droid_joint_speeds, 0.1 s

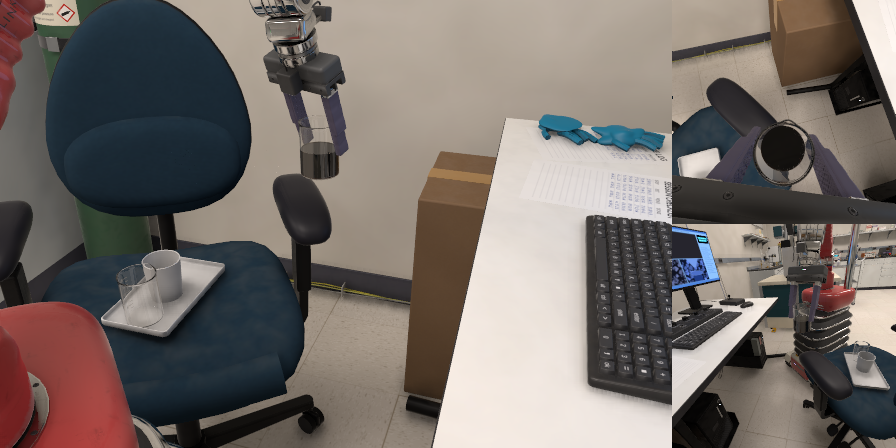R joints -38 35 89 -8 37 21, 594 412 873, 31 13 -94, 38 -93 0, 71. Camera 147 -493 1247, 41 78 -47, 89 -46 1

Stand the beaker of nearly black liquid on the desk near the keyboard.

[0.32, 0.13, -0.22, -0.02, 0.07, 0.04, 0.48]
